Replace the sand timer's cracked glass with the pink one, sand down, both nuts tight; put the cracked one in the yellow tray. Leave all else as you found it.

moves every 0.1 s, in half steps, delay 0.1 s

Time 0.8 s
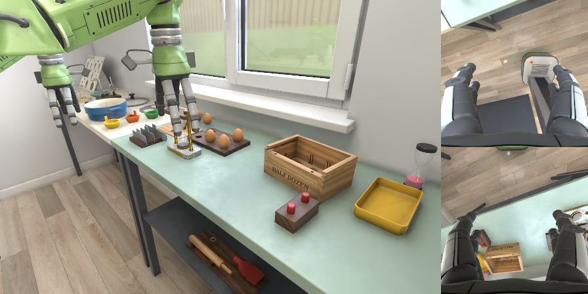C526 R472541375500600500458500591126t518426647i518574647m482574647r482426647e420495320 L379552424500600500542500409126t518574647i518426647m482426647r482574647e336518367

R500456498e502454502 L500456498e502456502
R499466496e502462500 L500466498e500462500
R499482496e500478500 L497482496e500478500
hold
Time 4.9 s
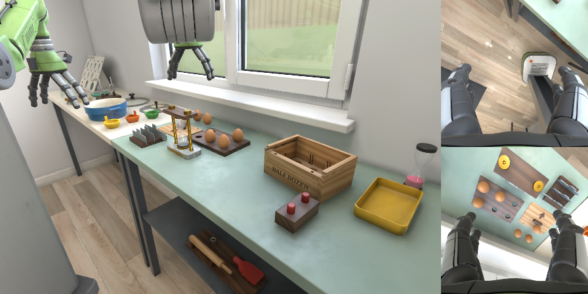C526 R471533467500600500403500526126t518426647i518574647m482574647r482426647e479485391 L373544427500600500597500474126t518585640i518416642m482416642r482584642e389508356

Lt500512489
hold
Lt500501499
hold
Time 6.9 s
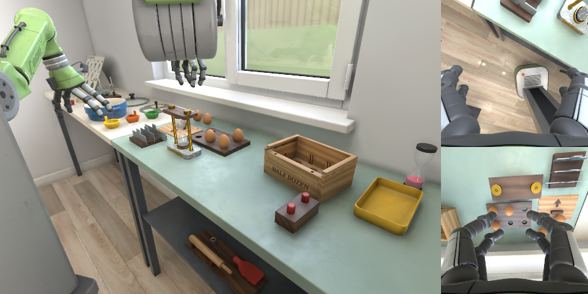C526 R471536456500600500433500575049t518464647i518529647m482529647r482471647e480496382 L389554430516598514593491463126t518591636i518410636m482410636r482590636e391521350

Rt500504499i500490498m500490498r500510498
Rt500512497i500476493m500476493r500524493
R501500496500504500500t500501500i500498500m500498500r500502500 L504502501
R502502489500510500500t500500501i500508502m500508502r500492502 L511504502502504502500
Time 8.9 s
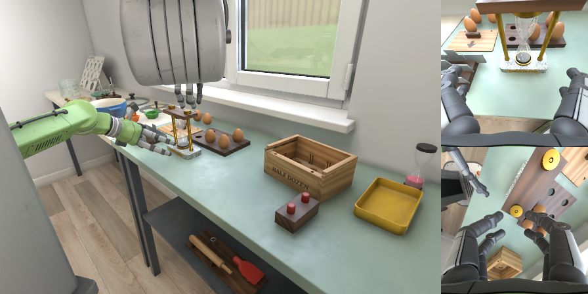C526 R472550437500600500522500597035t518474647i518526646m482526646r482474646e481510364 L442581435558552563571506429126t518591636i518410636m482410636r482590636e384537323

L528518499507506481500
L519516503
L511510504
L504504501
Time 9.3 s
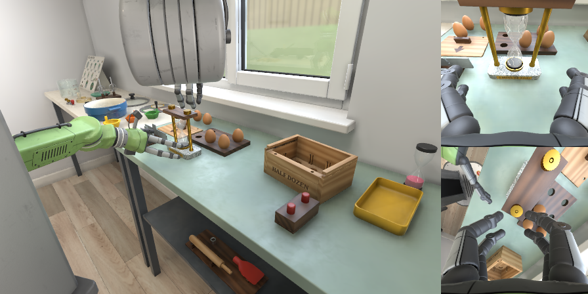C526 R472550437500600500522500597035t518474647i518526646m482526646r482474646e481510364 L448585436566542562569501427126t518591636i518410636m482410636r482590636e384539325

hold
hold
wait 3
R499498496 L502498498
hold
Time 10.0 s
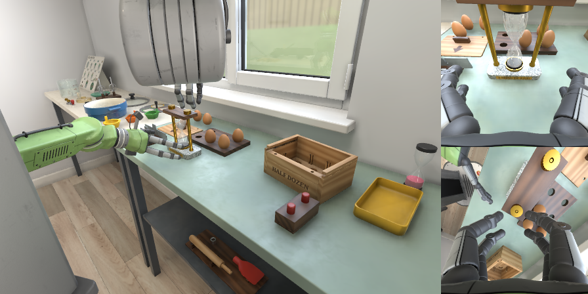C526 R472550437500600500522500597035t518474647i518526646m482526646r482474646e481510364 L448585436566542562569500427126t518591636i518410636m482410636r482590636e384539325

hold
R502498498
hold
hold
L505502503
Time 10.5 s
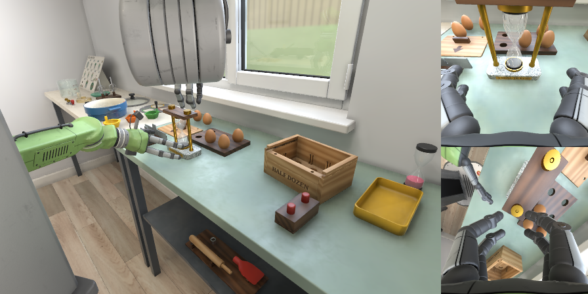C526 R472549437500600500522500597035t518474647i518526646m482526646r482474646e481510364 L448585436566542562569500427126t518591636i518410636m482410636r482590636e384539325

L512504508
L519508517
L526512522t500496503i500501502m500501502r500498502
L527514524i500503502m500503502r500497502
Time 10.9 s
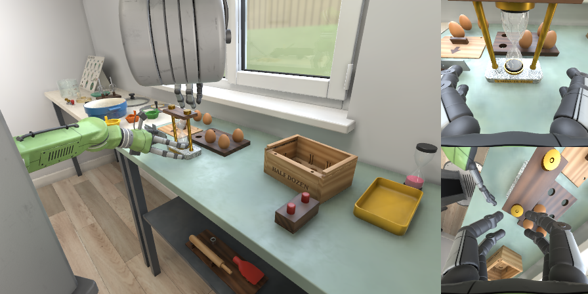C526 R472549437500600500522500597035t518474647i518526646m482526646r482474646e481510364 L451587439566542562569501427126t518591636i518410636m482410636r482590636e385540328

L524514520t500487506i500516508m500516508r500484508
L522514519t500497501i500504502m500504502r500498501
L522512519t500492504i500512506m500512506r500489505
L519510515t500505498i500494498m500494498r500506498
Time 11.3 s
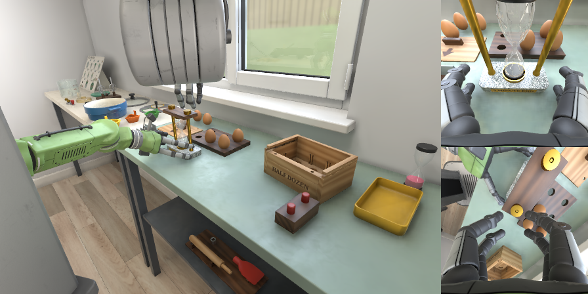C526 R472549437500600500522500597035t518474647i518526646m482526646r482474646e481510364 L456590443566542562569500427126t518582640i518418641m482418641r482582640e386542335

L514508510r500505498
L507504505
hold
Lm500499499
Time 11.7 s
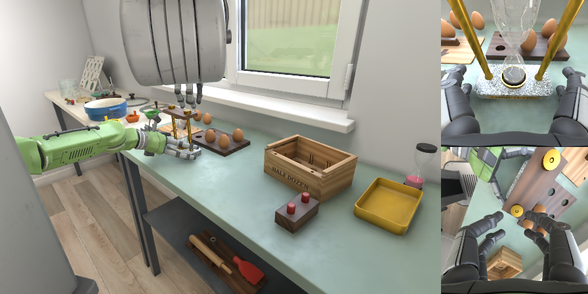C526 R472549437500600500522500597035t518474647i518526646m482526646r482474646e481510364 L458592446566542562569500427126t518587639i518413639m482413639r482587639e388542339

Lt500495503i500505503m500505503r500497502
Lt500489507i500511507m500511507r500492506
Lt500488507i500514507m500513507r500488507
Lt500490505i500514505m500513505r500487506
Lt500493502i500506502m500501500r500493503
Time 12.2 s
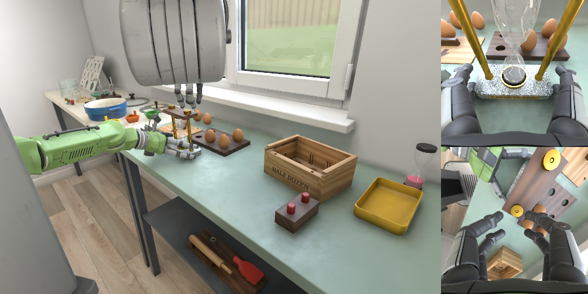C526 R472549437500600500522500597035t518474647i518526646m482526646r482474646e481510364 L458592446566542562569500427126t518575646i518424645m482422644r482578644e388542339

Lt500495501i500504501r500501500
Lt500504498i500507503m500506503r500494503
Lt500494501i500524505m500524507r500476507
Lt500480504i500544503m500544508r500456507
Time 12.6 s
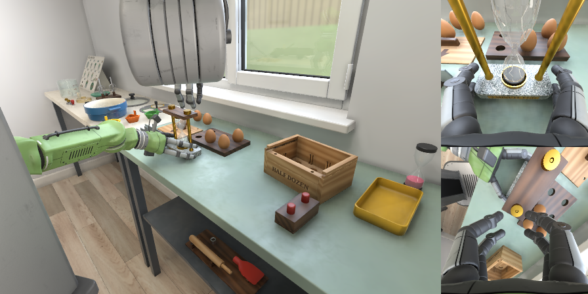C526 R472549437500600500522500597035t518474647i518526646m482526646r482474646e481510364 L458592446566542562569500427123t518572646i518433648m482422644r482577645e388542339

Lt500469504i500553497m500558505r500442504
Lt500476502i500549496m500557504
Lt500488502i500536499m500544506r500452507
Lt500497501i500523501m500532507r500465508
Lt500499500i500520501m500529506r500468507
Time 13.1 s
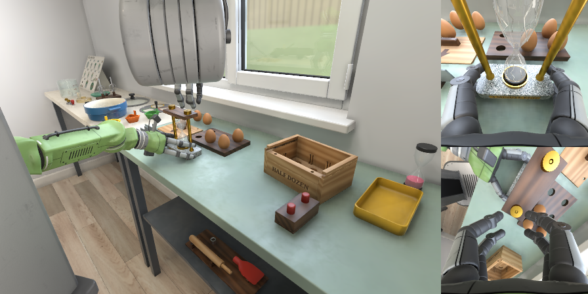C526 R472549437500600500522500597035t518474647i518526646m482526646r482474646e481510364 L458592446566542562569500427100t518560650i518444650m482426645r482577645e388542339

Lt500501500i500516502m500525507r500471508
Lt500502500i500512502m500521506r500474508
Lt500503499i500509501m500517505r500476507
Li500507501m500516505r500477507
R502504500 Lt500499500i500513501m500521506r500474507
R504510499 Lm500522506
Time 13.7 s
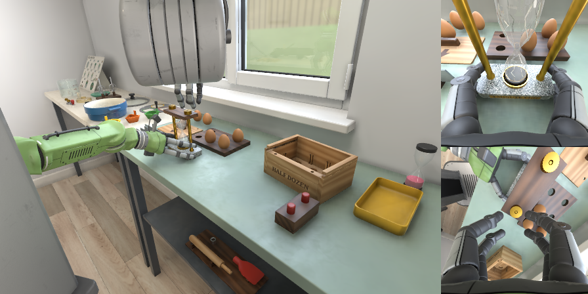C526 R472549437500600500522500597035t518474647i518526646m482526646r482474646e481510364 L458592446566542562569501427105t518564648i518443651m482426646r482578644e388542339

R506516501
R506520499 Li500514502m500523506r500472508
R504520499 L502498498500500498500t500497501i500516501m500525506r500470508
R502516498t500503500i500497500m500497500r500503500 Li500517501m500526506r500469508
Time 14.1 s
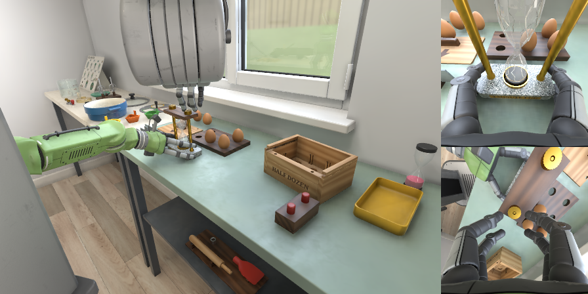C526 R473553437500600500522500597035t518474647i518526646m482526646r482474646e482512364 L458592446566542562569501427103t518563649i518444651m482426646r482579644e388542339

R500508498t500505500i500495500m500495500r500505500 Lt500496501i500518501m500527506
Rt500505500
Rt500505500i500495500m500495500r500505500 Lm500526506
Rt500505500i500495500m500495500r500505500 Li500517501
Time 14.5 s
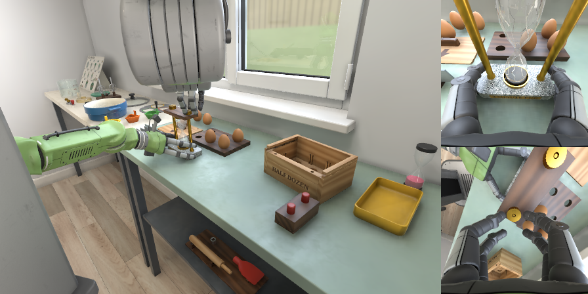C526 R473555438500600500522500597027t518479647i518522646m482522646r482478646e482513364 L458592446566542562569501427102t518562649i518444651m482427646r482579644e388542339

Rt500505500i500495500m500495500r500505500 Lt500497500
Rt500500499i500495500m500495500r500505500 Lm500525506
Ri500500499m500495500r500505500 Lt500498500i500516501
Rt500500499i500500499m500495500r500505500 Li500515501m500524506r500471508
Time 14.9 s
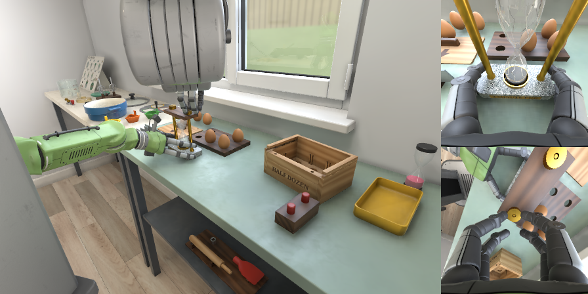C526 R473555438500600500522500597021t518481647i518518647m482516647r482484647e482513363 L459592446566542563569501427102t518562649i518444651m482427646r482579644e388542339

Ri500501500m500495500r500505500 Lt500499500i500513501m500522505r500472508
Rt500512496i500482494m500485493r500515493 Lt500501500i500512501m500521505r500473508
Rt500523489i500466483m500471482r500529482 Li500511501m500520505r500474508
R500500498500498500500t500531483i500457472m500465473r500535473 Li500510501m500519505r500475508
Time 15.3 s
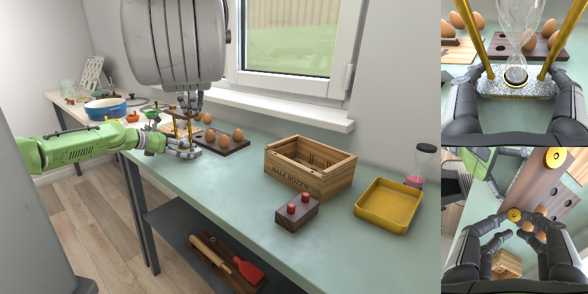C526 R473555438500600500522500597020t518482646i518517646m482508645r482492645e482513364 L459592446566542562569501427103t518563649i518444651m482427646r482579644e388542339

R502506498500488500500t500522489i500466479m500472481r500528481 Li500511501m500520505
R500508500500476500500t500522488i500465478m500472481r500528481 Lt500499500i500512501r500473508
R500510502498460498500t500523487i500464477m500471480r500529480e501490504 Lm500521505
R501510504498444498500t500524487i500463476m500470479r500530479e499486506 Li500513501
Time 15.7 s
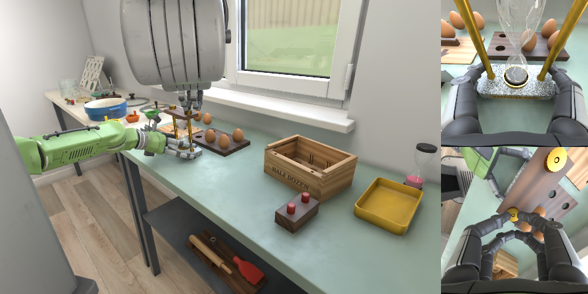C526 R473555438499600501514499599009t519487644i518512645m482505642r482495642e482513364 L459592446566542562569501427104t518564649i518444651m482427646r482579644e388542339

R499510506500430498500t500525486i500462475m500469478r500531478e499486504 Le500496502
R497510507500428498500 Li500512501
R498510502500450498500 Lm500520505
Li500511501
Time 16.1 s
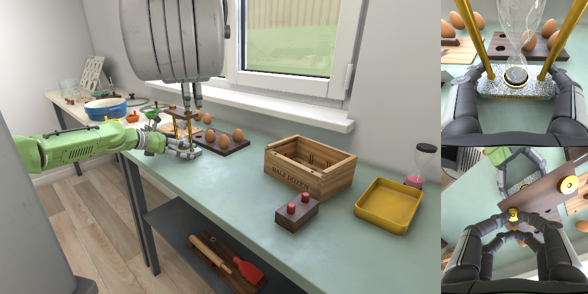C526 R473555440500600501469499595009t519487644i518512645m482505642r482495642e482509365 L459592446566542562569501427103t518564648i518445651m482427646r482579644e388542339

Lr500474508
Lm500519505
R501510496500496500500
R498508500500472500500 Li500510501
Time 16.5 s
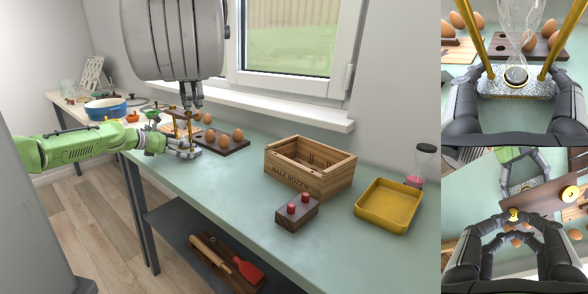C526 R473554441500600501461499592009t519487644i518512645m482505642r482495642e482509365 L459592446566542562569501427103t518564648i518445651m482427646r482579644e388542339

R494504503500444498500
R491504506500416498500
R489504506500398498500
R484504503500390498500
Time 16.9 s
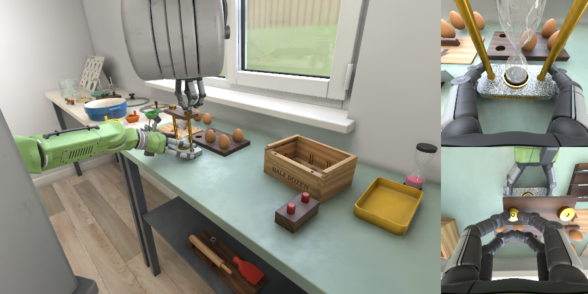C526 R472554442500600500424500566009t520487644i518512645m482505642r482495642e481507366 L459592446566542562569501427103t518564648i518445651m482427646r482579643e388542339

R484504501502386500500e494478499 Le500502502
R483504497500386500500
R482504493500388500500
R484504489500386500500
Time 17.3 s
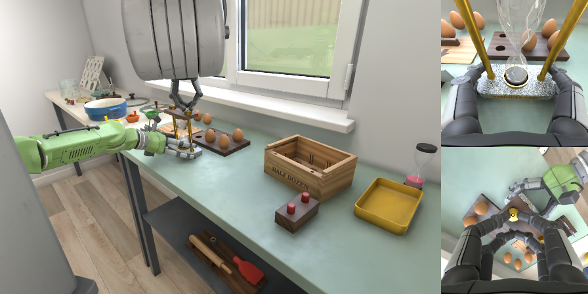C526 R468554443500600500400500491009t520487644i518512645m482505642r482495642e480502367 L458592446566542563569501427103t518564648i518445651m482427646r482579644e388542339

R485504486502386500500
R489504484502386500500
R490504479500386500500
R494504479500388500500
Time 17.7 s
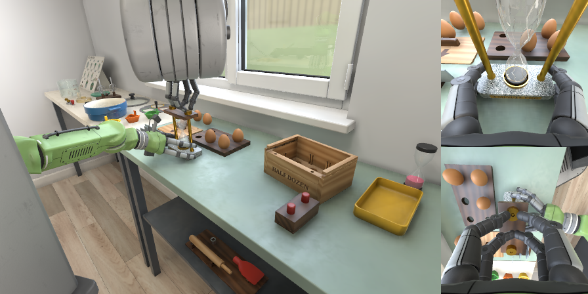C526 R465554440500600501439501421009t520486644i518512645m482505642r482495642e479500365 L458592446566542562569501427103t518564648i518445651m482427646r482579643e388542339

R498504478500388500500
R502504477500386500500e503506483
R504504479500386500500e503516485
R509504480498388500500e504516487
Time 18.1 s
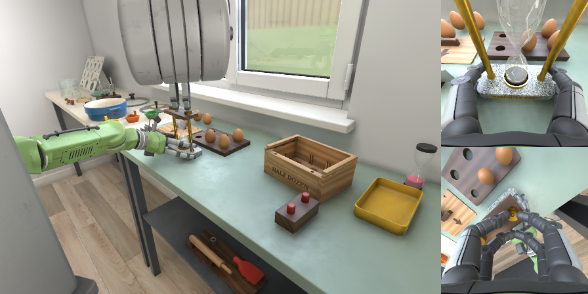C526 R465554437500600501516501401009t520486644i518511645m482505642r482495642e479498361 L458592446566542562569501427103t518564648i518445651m482427646r482579643e388542339

R511504482498388498500t499524487i500465477m500471480r500529480e506512489
R516504485500386498500t499522489i500468480m500473483r500527483e506516491 Le500500500
R516504487500386500500t499520490i500470482m500475485r500525485e507512493
R519504491498386500500t499519491i500471483m500477486r500523486e507504495
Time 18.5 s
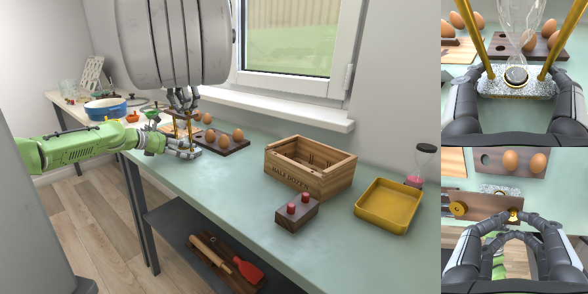C526 R467554434500600501583501444009t519486644i518511645m482505643r482495643e480501358 L458592446566542562569501427103t518564648i518445651m482427646r482579643e388543339

R519504495498388498500t499518491i500473484m500478487r500522487e506504501
R518504499498388498500t499517492i500474485m500479488r500521488e507498503
R518504501498390498500t499516492i500475486m500480488r500520488e505490505 Lm500518505
R515504503498404500500m500480489r500520489
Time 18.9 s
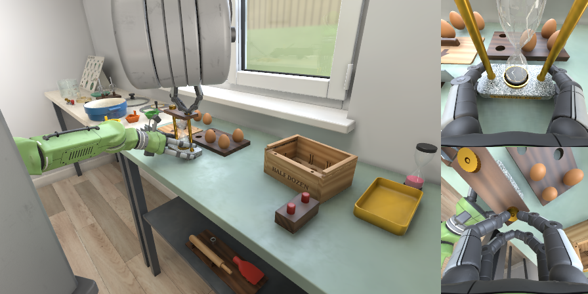C526 R471554434500600501598500521009t519486644i518512645m482505643r482495643e481502358 L459592446566542562569501427103t518564648i518445651m482427646r482579643e388543339

R511504502500426500500t499515493i500476487m500481489r500519489
R508504499500458498500t499510496i500484492m500489494r500511494
Rt499498500i500500499m500506501r500494501
Rt499490502i500512502m500518504r500482504
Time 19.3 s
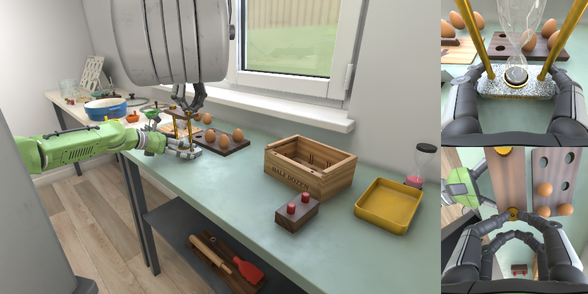C526 R472554435500600501579500561009t519486644i518512645m482506643r482494643e482499358 L459592446566542562569501427103t518564648i518445651m482427646r482579643e388542339

Rt500489503i500514502m500518504r500482504
Rt500488503
Rt500488503i500505501
Rt499488503 Lm500519505
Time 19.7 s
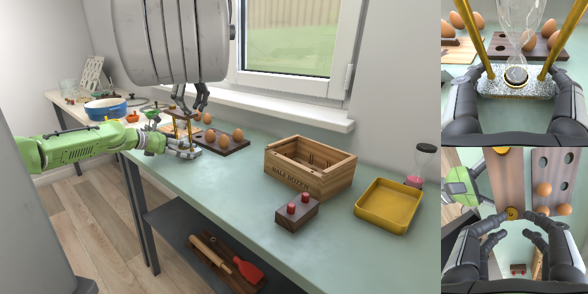C526 R473554435500600501579500561027t519481645i518524647m482523647r482477647e482499358 L459592446566542562569501427103t518564648i518445651m482427646r482579644e388542339

Rt499488503
R499506494t499488503
R499504494
R499502494e498508502
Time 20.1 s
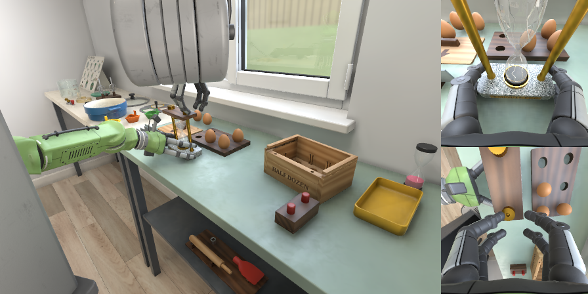C526 R473554435500600501579500561032t518476646i518525647m482524647r482476647e482499359 L458591446566542562569501427103t518564648i518445651m482427646r482579643e388542339

R499496496500502500500e498510502
R497488496500526500500t501505499e498506502
R493486493500556500500t501507499e496506501 Le500500502
R486490492500582500500t501507499
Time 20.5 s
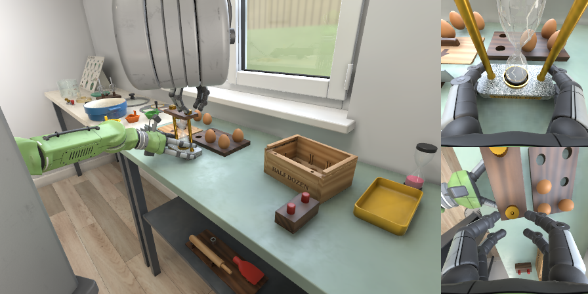C526 R472553435500600500586500550038t518471648i518525647m482524647r482476647e482500358 L459592446566542562569500427103t518564648i518445651m482427646r482579644e388543339

R484494493500602500500
R483498495500610500500
R482500499500612500500
R482500503500612500500
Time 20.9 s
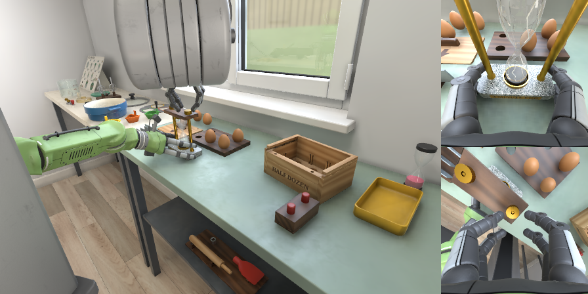C526 R469552434500600500598500480033t519475647i518525647m482524647r482476647e481504359 L459592446566542562569500427103t518564648i518445651m482427646r482579644e388543339

R485500507500612500500
R488500510500612502500
R490500512500612502500
R494500513500612500500e495506519
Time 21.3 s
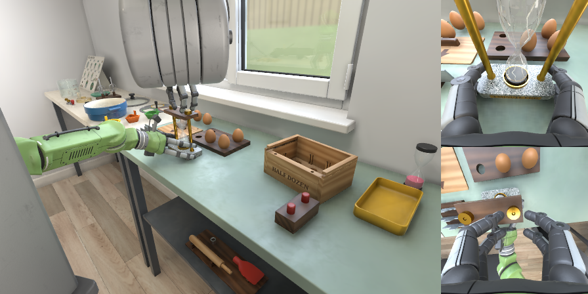C526 R466552436500600500552500414033t519476647i518525647m482524647r482476647e479508362 L459592446566542562569500427103t518564648i518445651m482427646r482579644e388543339

R497500515500612500500e495508519 Le500498502
R499498514500612500500
R502498514500612500500
R506500513500612500500
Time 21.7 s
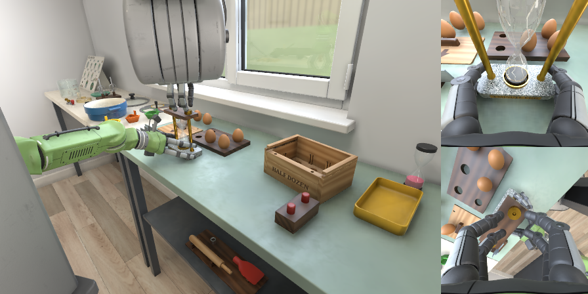C526 R465552440500600500473500404033t519476647i518525647m482524647r482476647e478510366 L459592446566542562569501427103t518564648i518445651m482427646r482579644e388542339

R510500512502610500500
R514500510502612500500e504508509
R515500505500612502500e505500505
R518498501500612502500e507498503
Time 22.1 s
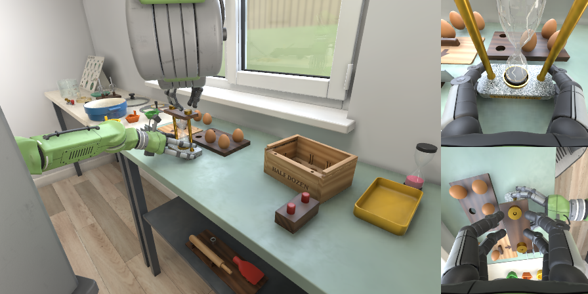C526 R468553442500600500411500454033t519476647i518525647m482524647r482476647e479513369 L459592446566542562569500427103t518564648i518445651m482427646r482579644e388542339

R518500499500612500500e506500501
R518500497500612500500e506502499
R517500493500612500500e507502495
R516498489500612500500e507504493
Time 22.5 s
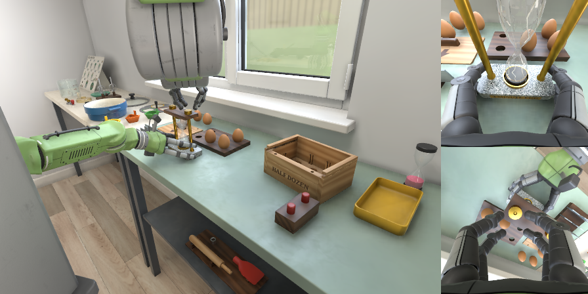C526 R471553443500600500406500533033t519476647i518525647m482524647r482476647e480513369 L459592446566542562569500427103t518564648i518445651m482427646r482579644e388542339

R514498485500612500500e506502491
R511500484500612500500e506502489
R507500482500612500500e503500485
R502504479500612500500e503502483 Le500504500
